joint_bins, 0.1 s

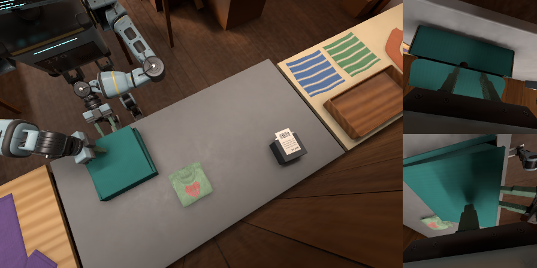R joints 131 20 -103 76 113 -66 -38, 599 -36 158, 4 34 -94, -100 1 -4, 0. L joints 99 16 -94 120 10 -102 97, 505 6 97, 85 -2 -52, 1 100 -2, 49. Torso joints 374. Base. Camera 971 198 956, -28 19 -94, 49 87 2

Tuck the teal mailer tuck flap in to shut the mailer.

127 126 128 123 124 130 127 4 128 128 128 128 128 128 128 113 128 128 128 128
